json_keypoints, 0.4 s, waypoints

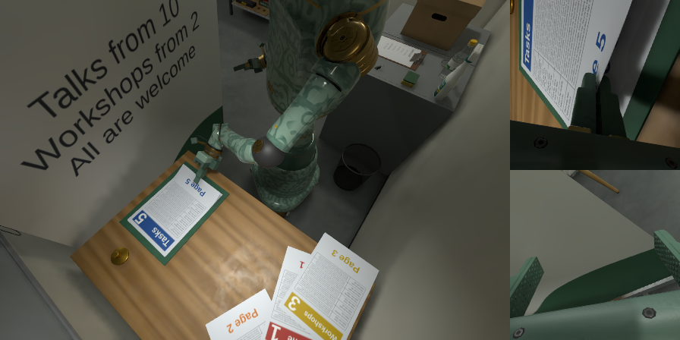R 161 -410 35, 79 -41 -45, -61 -59 -53, 110. L 506 195 32, 64 44 -63, -52 -36 -77, 2. Base. Camera 419 674 861, -15 -48 -87, -96 29 1
{"right": {"points": [66.1, -360.3, 88.7, 200.8, -371.2, 69.7, 122.1, -448.3, 0.7]}, "left": {"points": [429.3, 142.9, 108.2, 500.4, 191.5, 24.0, 511.7, 199.2, 40.8]}, "base": [0.0, 0.0, 0.000]}

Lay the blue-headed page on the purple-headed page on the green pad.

{"left": {"points": [431.6, 138.2, 109.2, 501.3, 189.0, 25.2, 511.7, 196.4, 40.7]}, "base": [0.0, -0.1, 0.000]}
